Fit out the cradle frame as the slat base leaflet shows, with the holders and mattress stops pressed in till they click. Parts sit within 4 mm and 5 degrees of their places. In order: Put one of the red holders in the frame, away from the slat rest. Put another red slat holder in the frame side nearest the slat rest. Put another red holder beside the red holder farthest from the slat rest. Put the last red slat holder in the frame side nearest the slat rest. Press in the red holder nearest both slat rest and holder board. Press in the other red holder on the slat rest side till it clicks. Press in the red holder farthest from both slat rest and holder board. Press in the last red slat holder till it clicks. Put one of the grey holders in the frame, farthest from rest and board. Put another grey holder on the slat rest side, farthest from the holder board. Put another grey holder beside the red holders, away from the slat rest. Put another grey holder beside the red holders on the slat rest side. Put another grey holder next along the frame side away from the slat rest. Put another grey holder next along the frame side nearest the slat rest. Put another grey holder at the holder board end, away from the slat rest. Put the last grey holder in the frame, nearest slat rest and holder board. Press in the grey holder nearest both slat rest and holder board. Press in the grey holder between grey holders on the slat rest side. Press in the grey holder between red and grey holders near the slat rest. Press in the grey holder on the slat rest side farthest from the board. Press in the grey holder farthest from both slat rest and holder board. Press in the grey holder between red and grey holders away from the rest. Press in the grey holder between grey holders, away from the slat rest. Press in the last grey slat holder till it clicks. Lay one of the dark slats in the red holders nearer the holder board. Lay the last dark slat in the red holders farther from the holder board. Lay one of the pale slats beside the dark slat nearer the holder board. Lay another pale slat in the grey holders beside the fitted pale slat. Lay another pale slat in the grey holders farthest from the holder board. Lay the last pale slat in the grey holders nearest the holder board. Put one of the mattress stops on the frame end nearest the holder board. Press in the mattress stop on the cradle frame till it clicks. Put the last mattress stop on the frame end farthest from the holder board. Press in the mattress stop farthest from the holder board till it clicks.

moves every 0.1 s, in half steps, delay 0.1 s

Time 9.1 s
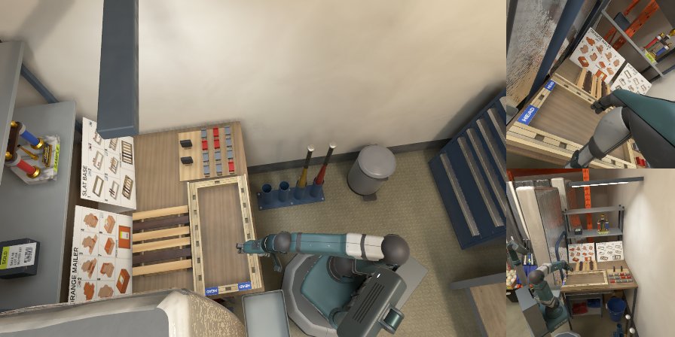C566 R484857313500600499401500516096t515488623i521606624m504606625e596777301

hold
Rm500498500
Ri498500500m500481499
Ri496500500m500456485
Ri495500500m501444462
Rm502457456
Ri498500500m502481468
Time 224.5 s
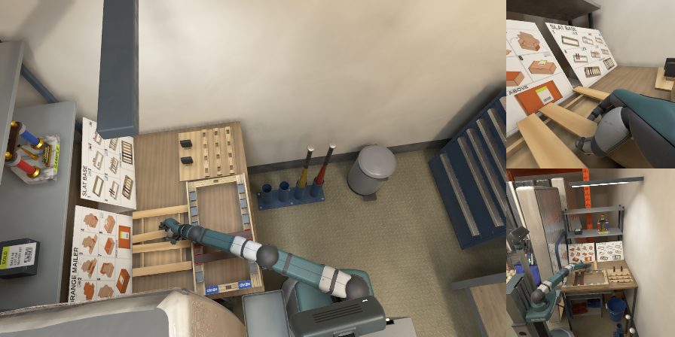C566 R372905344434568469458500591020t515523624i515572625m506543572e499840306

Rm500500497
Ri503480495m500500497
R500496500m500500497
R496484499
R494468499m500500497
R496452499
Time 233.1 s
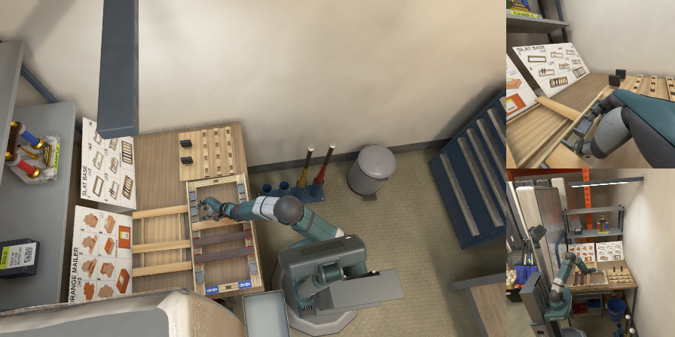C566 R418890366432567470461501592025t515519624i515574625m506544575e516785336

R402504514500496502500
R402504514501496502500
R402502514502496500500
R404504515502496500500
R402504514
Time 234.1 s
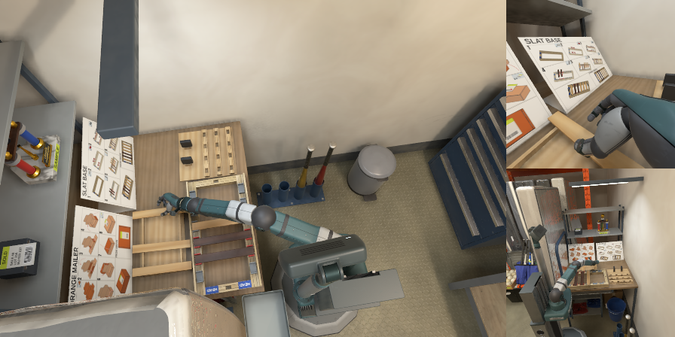C566 R370894372434567467455500589025t515519624i515574625m506544575e495821339

hold
hold
hold
R500516500501500502500t500496500i500504500
R500532500
R500538500
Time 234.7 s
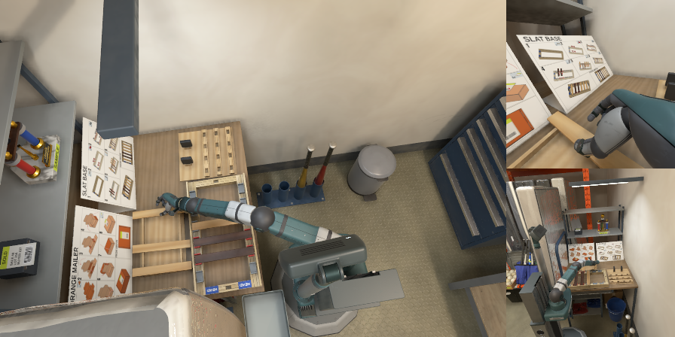C566 R369896372434567467455500589025t515519624i515575625m506544575e494825340

R502534500
R502526500
R502520500
R500512500
hold
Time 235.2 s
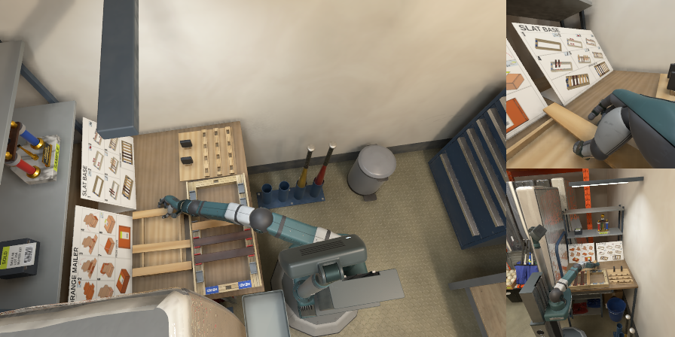C566 R369904372434567467455499589030t515516624i515578625m506544575e493830340

hold
Rt500506500i500495500
hold
hold
Rt500504500i500496500
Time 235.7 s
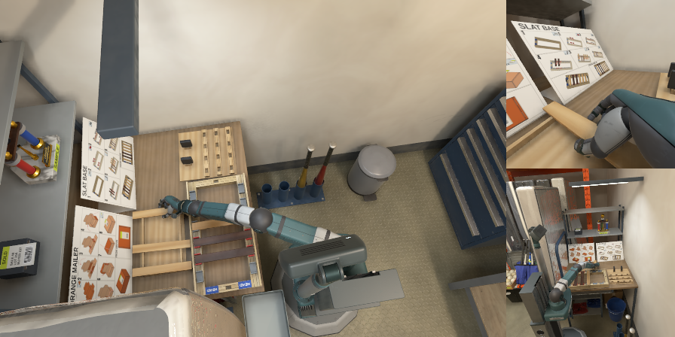C566 R369905372434567467455499589024t515520624i515574625m506544574e493831340

Rm500500499
Rt501511498i501489498m500500497
Rt501518496i502482496
Rt501519495i502481495m500500497
Rt501520495i502480495m500500497
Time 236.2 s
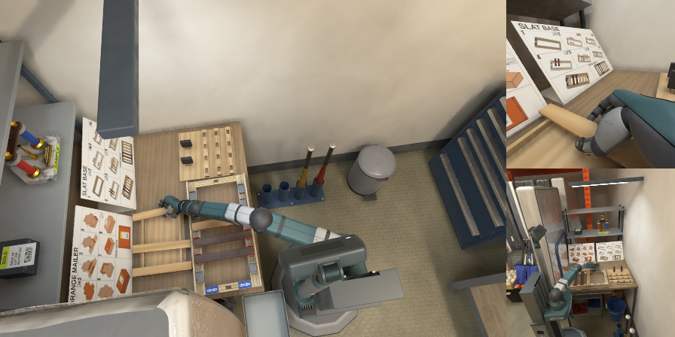C566 R369905372434567467455500589020t515522624i515572625m506544572e493831340

Rm500500497
Rm500500497
Rm500500497
hold
R500496500t502519495m500500497
R498484500
R494468499m500500497
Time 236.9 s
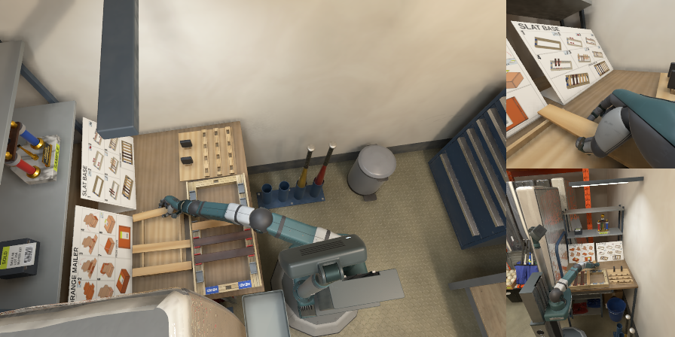C566 R369905372434567467455500589020t515523624i515571625m506544566e493831340

R494452499
R502442499
R526448494m500501499
R552456488
R577474479498502501500
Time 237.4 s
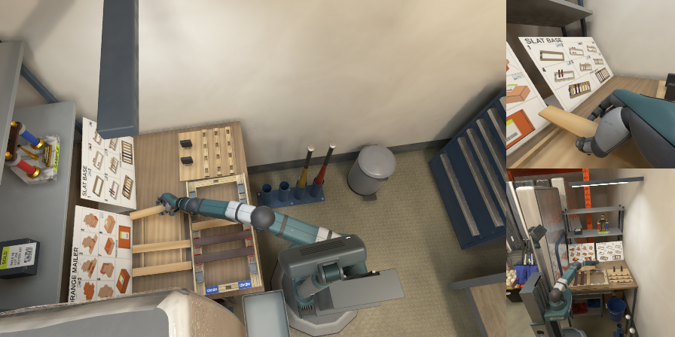C566 R370893372434567467455499589020t515523624i515572625m506544563e495821339

R592492474
R601502474498502500500
R603504473
R601504472498502500500
R601504472
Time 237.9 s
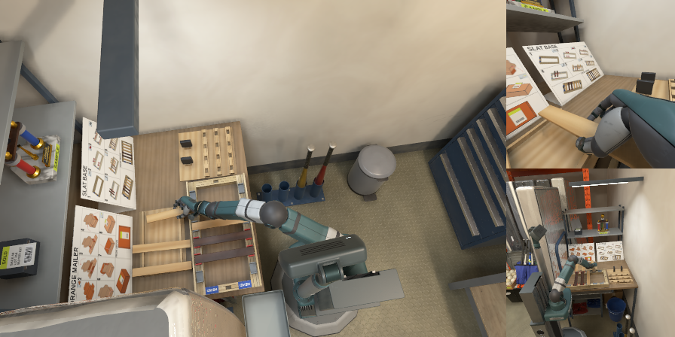C566 R394890366432566467457500590020t515523624i515572625m506545563e505798337

R601504472498502500500
R601502470
R601502470498502500500
R601504470
R601504472500502500500
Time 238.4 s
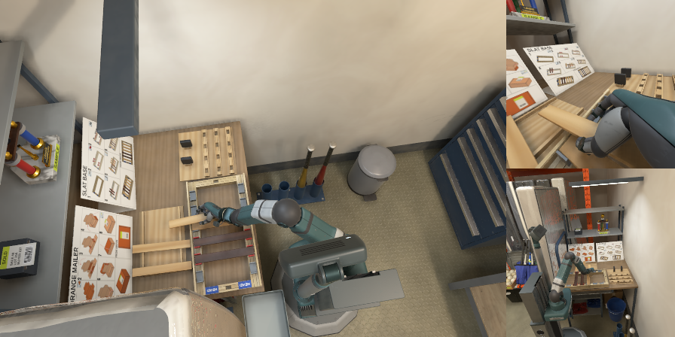C566 R422891359431565468459501591020t515523624i515572625m506545563e516784334

R597504473500502500500
R582506476498502500500
R562510482498502500500
R533508489
hold
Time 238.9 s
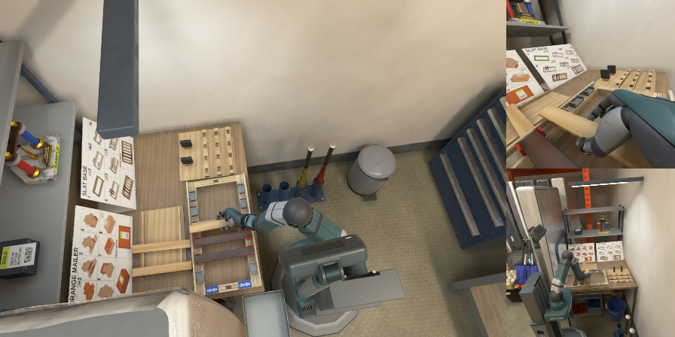C566 R445892353430565469461501592020t515523624i515572625m506545563e523777332

hold
R500500500
B501500500
B509500500
B524500500
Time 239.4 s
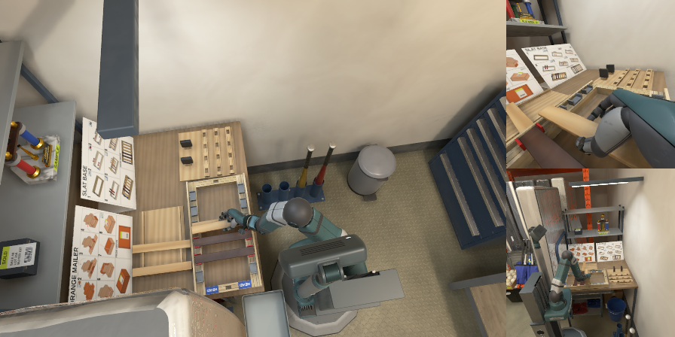C566 R446893352430565469461501592020t515523624i515572625m506545563e523777332

B539500500
B547500500
B546500500
B537500500
B522500500
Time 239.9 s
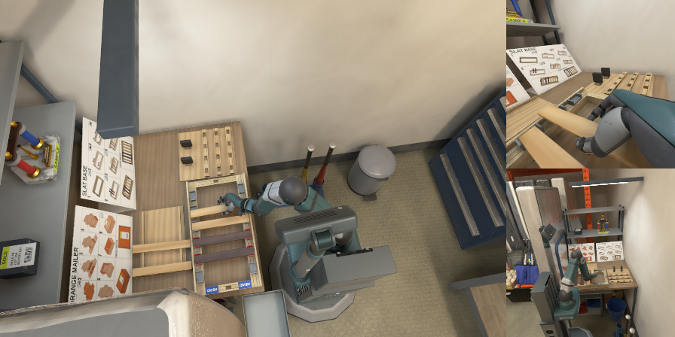C566 R443893374431565469461502592020t515523624i515572625m506545563e520777351

hold
hold
hold
hold
hold
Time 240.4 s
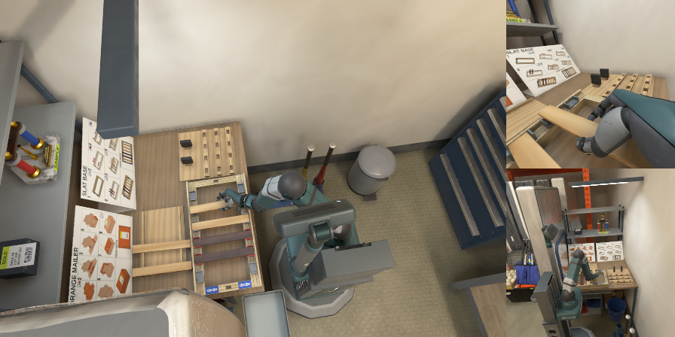C566 R442893377431565469461501592020t515523624i515572625m506545563e519777357

hold
R500506498496502501500
R500512498491504502500
R500508500493504503500
hold
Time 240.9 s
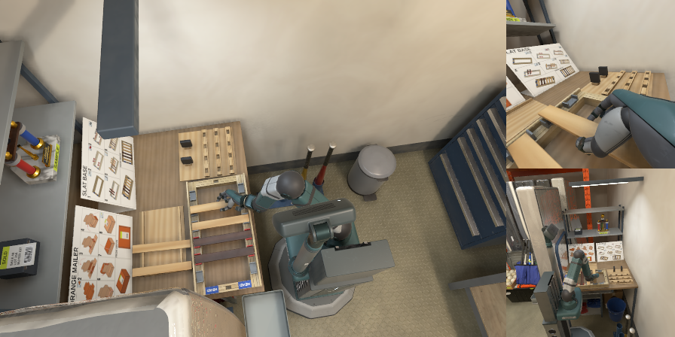C566 R442894376429563468463504593020t515523624i515572625m506545563e518778357

hold
hold
R500510500
R500518500
R500520500
R500518500
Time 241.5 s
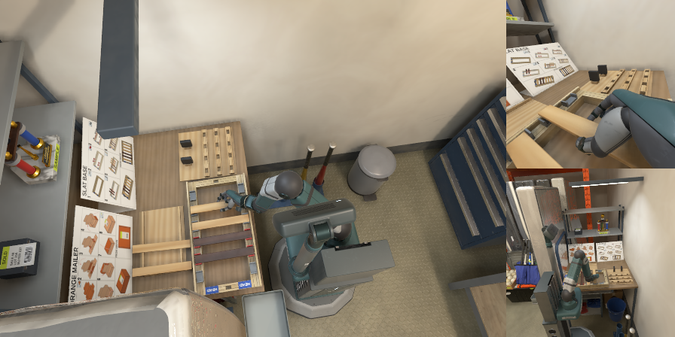C566 R442896376429563468463505593020t515523624i515572625m506545563e516780358

R500518500
R500516500
R502510500
hold
hold
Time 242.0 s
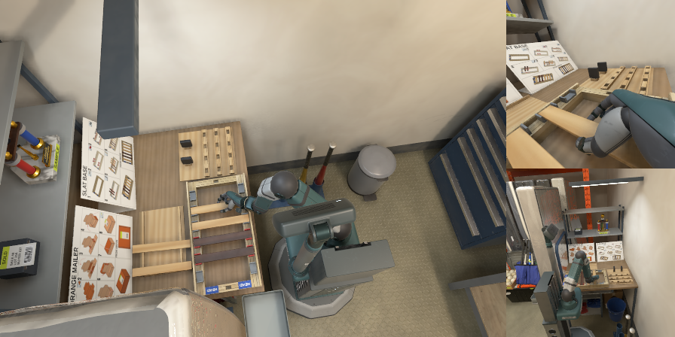C566 R442900377429563469463504593020t515523624i515571625m506545563e513783359

hold
Rt500510498i501490498
Rt499500500i500501500
Rt500498500i500502500
Rt500496500i500504500
Ri500504500
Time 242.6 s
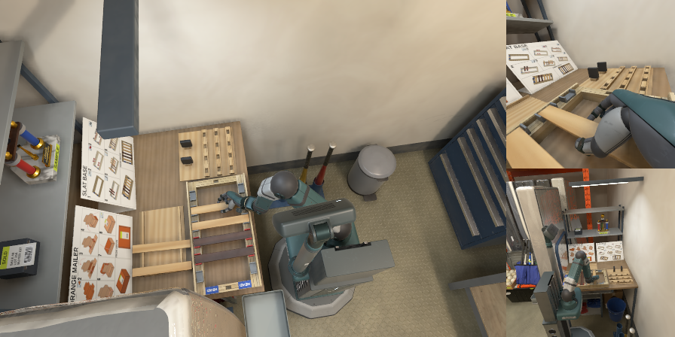C566 R442900377429563469463504593023t515521624i515573625m506545563e513783359

hold
Rt500498500m500499505
Rt500498500m500499506
R500490500m500500506
R500472500m500500506
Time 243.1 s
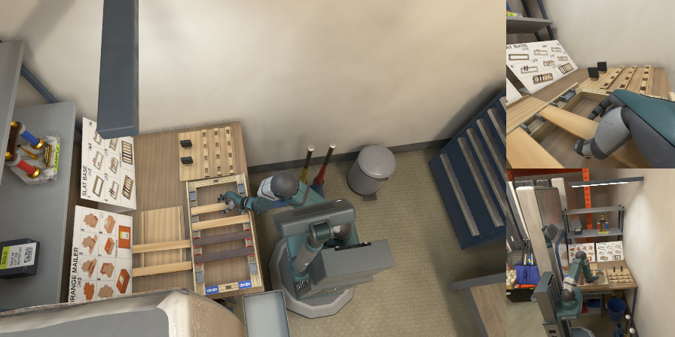C566 R442900377429563468463505593028t515517624i515577625m506544567e513783359

R486462505t500503500i500498500m500500506
R464466514502498499500t501510499i501491499m500500503
R434480526t500504500i500497500m500500502
R411492537502498499500t501510499i501490499m500500499
R402498543502498499500t500496501i500503501m500500501
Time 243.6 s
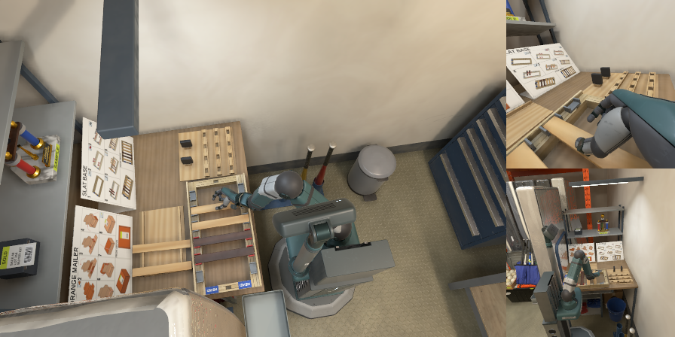C566 R434893379430564469462504593020t515523624i515571625m506544573e516780358

R399498544502498499500
R399498544502498499500
R399498544502498499500
R399500546502498499500
R399500546504498499500
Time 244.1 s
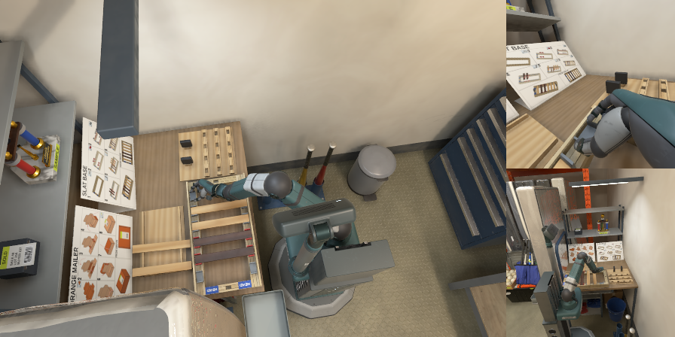C566 R407893390432566469461503592024t515519625i515574626m506544574e507790361

R401500547
R401500547502500500500
R399502546502500499500
R399504546504498499500
R408506542
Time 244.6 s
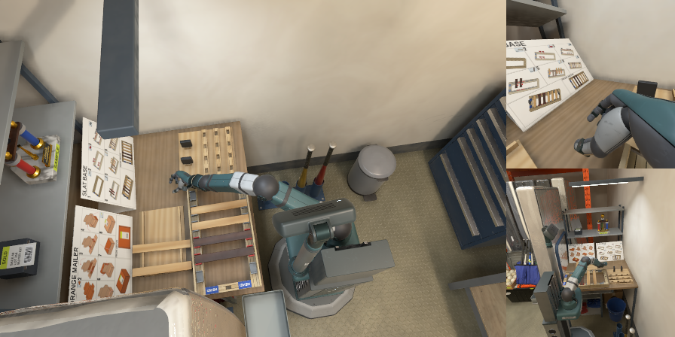C566 R379893402433568469459502591025t515519625i515574626m506544574e496810366

R426510534
R453510524
R481506512
R497500505
hold
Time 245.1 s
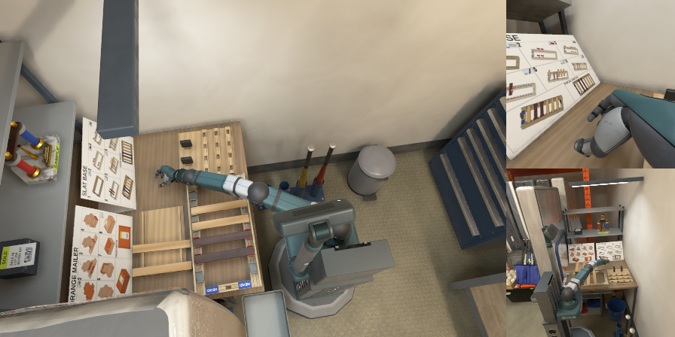C566 R363895409434568470459500591025t515519625i515574626m506544574e490834369

hold
hold
hold
B494500500
B484500500
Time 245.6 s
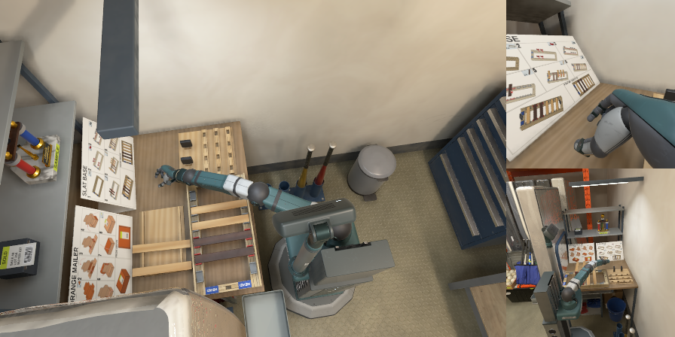C566 R363895409433568470459500591025t515519625i515574626m506544574e490834369

B472500500
B462500501
B453500501
B446500501
B439500501
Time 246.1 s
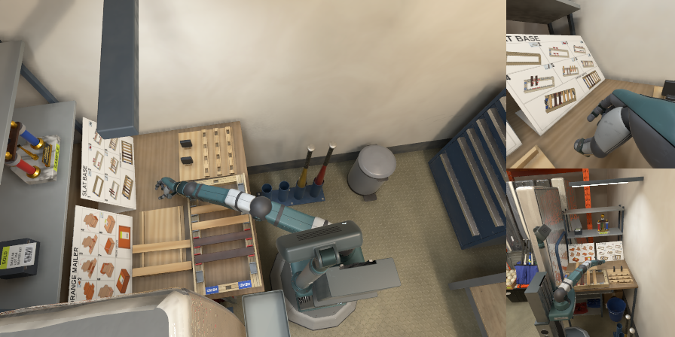C566 R366895390433568470459500591025t515519625i515574626m506544574e492834353

B435500501
B433500501
B434500502
B435500502
B439500501
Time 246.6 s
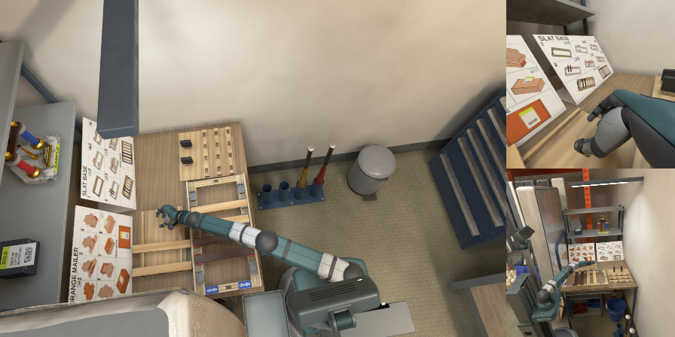C566 R371895354433568470458500591025t515519625i515574626m506544574e498834318

B445500501
B453500501
B462500501
B473500500
B484500500
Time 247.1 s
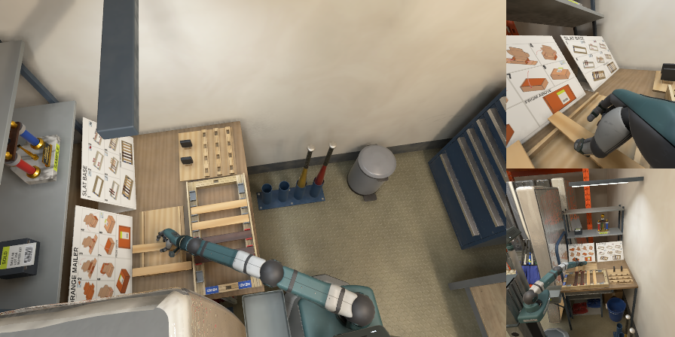C566 R375895328434568469458500591025t515519625i515574626m506544574e502834290

hold
hold
hold
hold
hold
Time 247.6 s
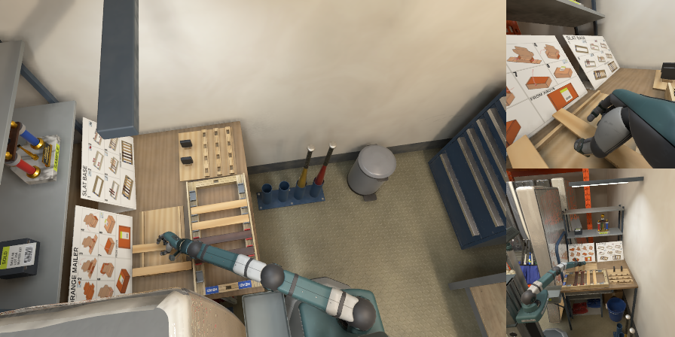C566 R375895326434568469458500591025t515519625i515574626m506544574e503834286

hold
R504514511500502500500t500499500i500501500
R508530520t500496500i500504500
R508536520500502500500
R505534515500502500500
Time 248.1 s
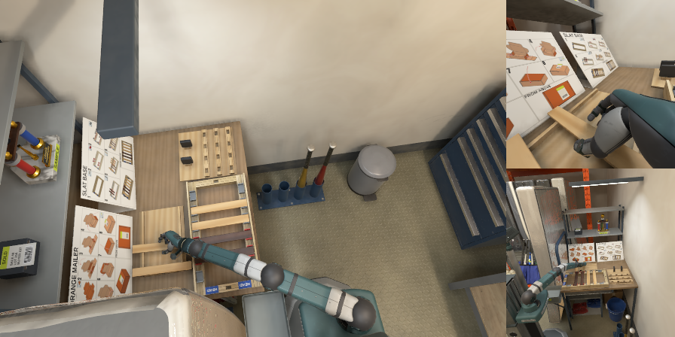C566 R376899328433568470459500591028t515517625i515576626m506544574e503836287

R504528509
R503522505
R501512502
hold
hold
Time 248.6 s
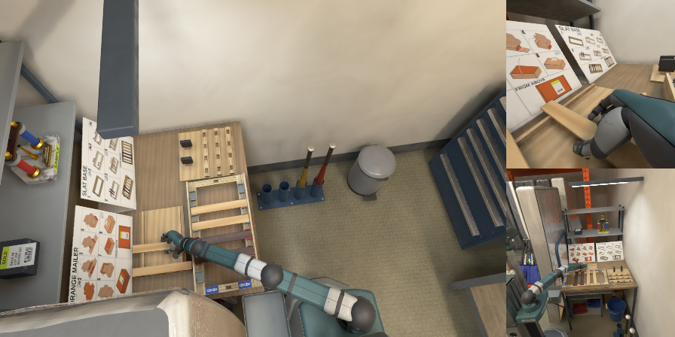C566 R377905330433568471460500592030t515516625i515578626m506544574e503842288

Rt500507500i500494500
hold
Ri500494500
Rt500501500i500498500
Rt500507498i500491498m500500499
Rt501515496i502484496m500500497
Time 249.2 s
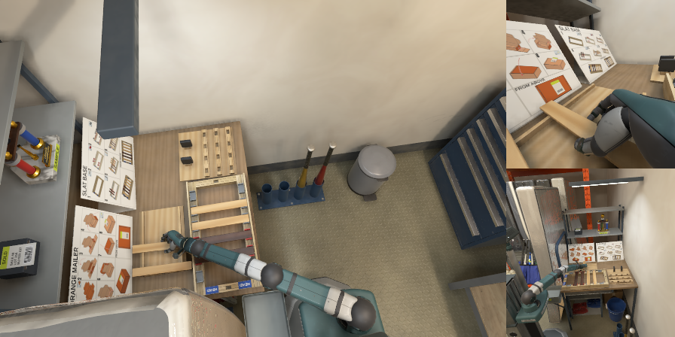C566 R377905330433568471460500592023t515520625i515574626m506544574e503842288

Rt501521495i502480495
Rm500500497
Ri502480495m500500497
Rm500500497
Rm500500497
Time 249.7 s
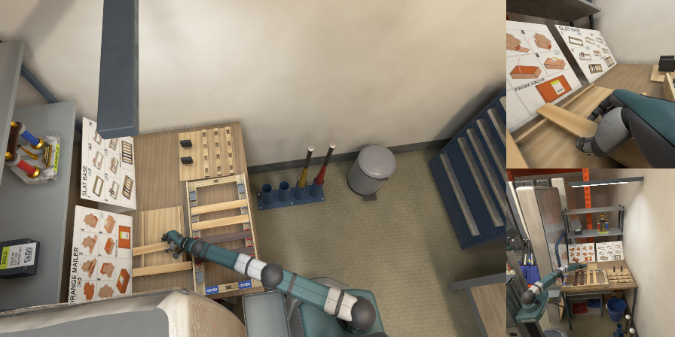C566 R377905330433568471460500592020t515523624i515571625m506544569e503842288

R500496500
R496484499t503519495m500500497
R494468499
R496450499
R502442499m500500497
R527444490
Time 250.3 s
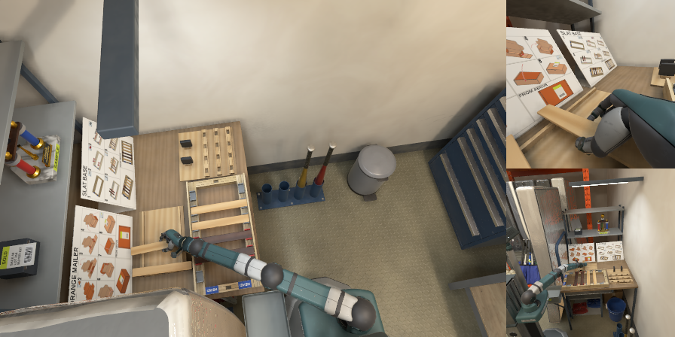C566 R376899330433568471460500592020t515523624i515571625m507544565e503839288

R558458479
R585474469t501519496m500501499
R599492462498502501500
R604500459
R604502459
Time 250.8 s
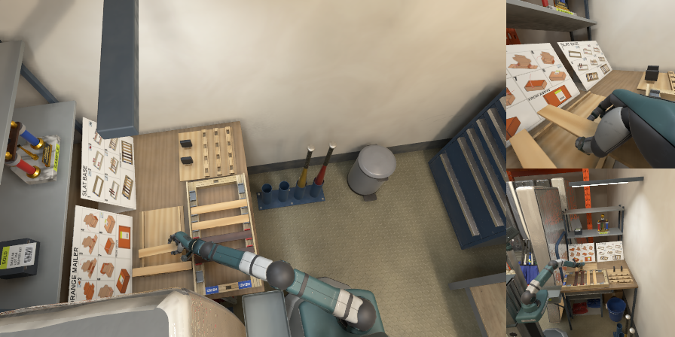C566 R392890324432567471461500592020t515523624i515571625m507545563e510809285

R604500459498500500500
R605500457
R603502456498500500500
R602502458498500501500
R602502458498502501500
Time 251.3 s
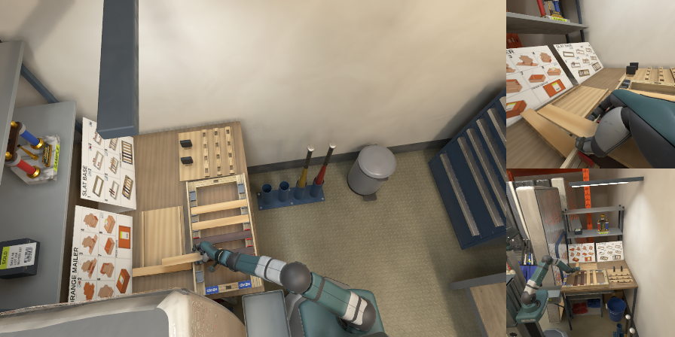C566 R420890313431566471462500592020t515523624i515571625m507545563e521789281

R603500456
R603500456
R600504460498500500500
R580514467498502501500
R555522476
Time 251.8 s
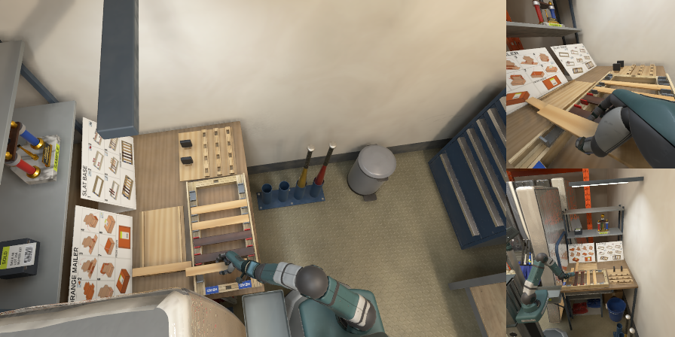C566 R448890303430565472463501593020t515523624i515571625m507545563e532778277

R528516486
hold
hold
hold
hold
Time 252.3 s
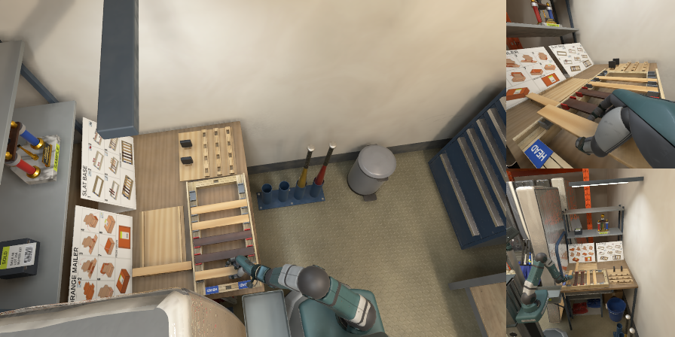C566 R456892299429565471464502593020t515523624i515571625m507545563e532778277

R500500500
R500508500502498500500
R502520500506498501500
R502526500
R502524500
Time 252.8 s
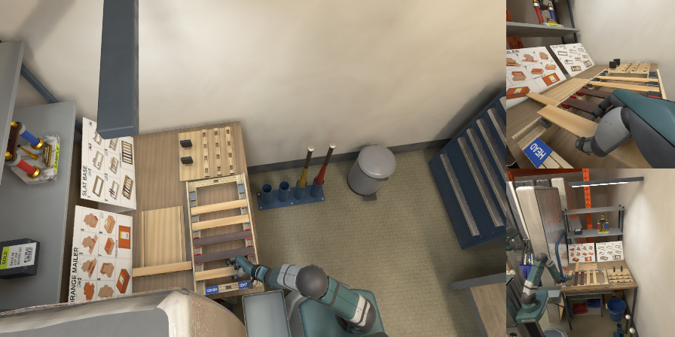C566 R456895299429565472463500593020t515523624i515571625m507545563e531779278

R500522500
R500520500
R500516500
R500506500502500500500
hold
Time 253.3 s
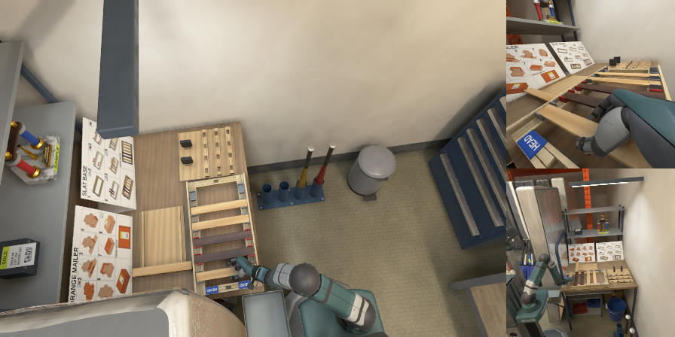C566 R456900300429565472463499593020t515523624i515571625m507545563e526784279

hold
Rt501514497i502485497
Rt500505499i501495499
Rt500499500i500501500
Rt500497500i500503500
R500500500500500500500t500496500i500504500
hold
Rt500497500m500500501
